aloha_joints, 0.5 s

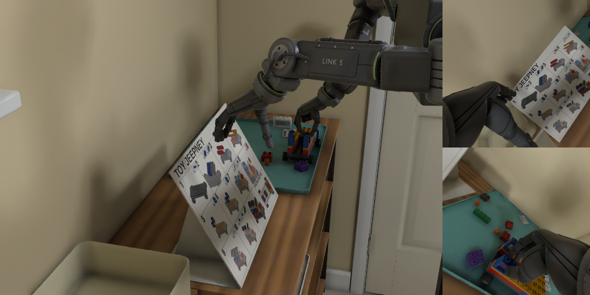R joints 63 84 -123 134 -5 -61 111, 311 -335 886, 1 -2 -100, 95 -31 1, 15, tips 13 23 105, 21 50 106, 5 51 105, -9 36 47, -18 35 43. L joints 119 73 -121 121 78 -49 28, 483 258 1119, 0 0 -100, -91 42 0, 81, tips 13 10 103, 18 -89 104, 3 -90 105, -11 -90 102, -24 -88 86. Torso joints 831. Base. Camera 465 1296 1570, 6 -91 -41, -100 -6 -1
[2.070, 1.280, -2.120, 2.120, 1.367, -0.847, 0.482, 1.00, 0.013, 0.010, 0.103, 0.018, -0.089, 0.104, 0.003, -0.090, 0.105, -0.011, -0.090, 0.102, -0.024, -0.088, 0.086, 1.107, 1.470, -2.146, 2.339, -0.095, -1.063, 1.939, 0.18, 0.013, 0.023, 0.105, 0.021, 0.050, 0.106, 0.005, 0.051, 0.105, -0.009, 0.036, 0.047, -0.018, 0.035, 0.043, 0.831, 0.000, 0.000, 0.000]

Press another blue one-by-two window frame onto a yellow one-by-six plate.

[2.069, 1.279, -2.120, 2.118, 1.367, -0.846, 0.482, 1.00, 0.013, 0.010, 0.103, 0.018, -0.089, 0.104, 0.003, -0.090, 0.105, -0.011, -0.090, 0.102, -0.024, -0.088, 0.086, 1.086, 1.839, -2.021, 2.235, -0.005, -0.478, 1.519, 0.34, 0.013, 0.020, 0.105, 0.020, 0.059, 0.106, 0.005, 0.059, 0.105, -0.009, 0.035, 0.051, -0.018, 0.034, 0.047, 0.831, 0.000, 0.000, 0.000]
